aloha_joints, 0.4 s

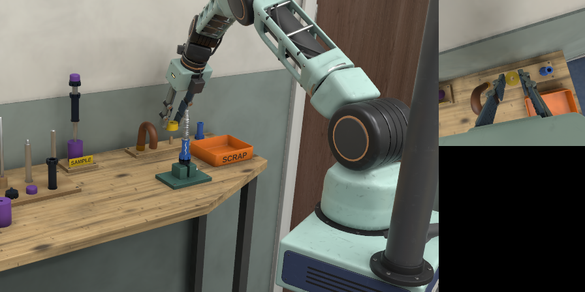R joints 21 57 -24 64 37 41 -33, 674 -390 82, 39 -15 -91, -36 -93 0, 35. Torso joints 260. Camera -251 1000 624, 46 -82 -34, -86 -51 7
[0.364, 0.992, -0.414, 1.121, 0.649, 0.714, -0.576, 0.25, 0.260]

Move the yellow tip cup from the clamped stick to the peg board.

[0.365, 0.998, -0.410, 1.123, 0.651, 0.706, -0.578, 0.18, 0.260]
